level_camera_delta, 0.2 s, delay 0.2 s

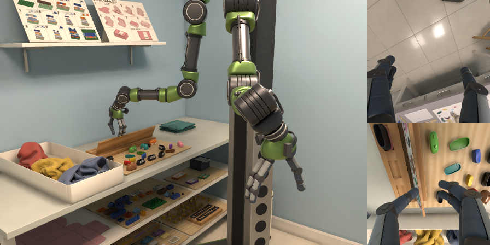R -384 489 1828, -2 100 2, 81 3 -59, 39, tips 0 -28 145, 12 28 147, -12 27 147. L 227 361 776, 0 100 0, 94 0 34, 126, tips 0 75 145, 12 -74 147, -12 -74 147. Base. Camera 632, 0 23 97, 100 1 0

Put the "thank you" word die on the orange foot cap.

R491548409501502502501t500500500i500500500m500500500 L500500500500500500500 B500500500
